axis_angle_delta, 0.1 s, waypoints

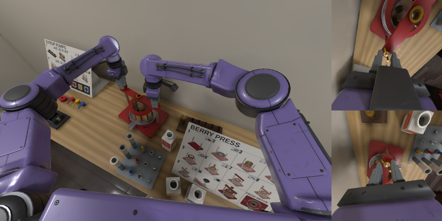R 524 96 220, 0 1 -100, -100 6 0, 26. L 632 293 220, -1 0 -100, -99 10 1, 26. Base. Head 6 54. Camera 123 7 724, 58 6 -81, 10 -100 0

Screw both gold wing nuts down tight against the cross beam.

right position: 0.0 0.0 0.4; rotation: -0.61 0.66 -0.43 0.3
left position: 0.0 0.0 0.2; rotation: 0.37 -0.15 -0.92 0.1
base: 0.0 0.0 0.0
head: -0.3 -0.3
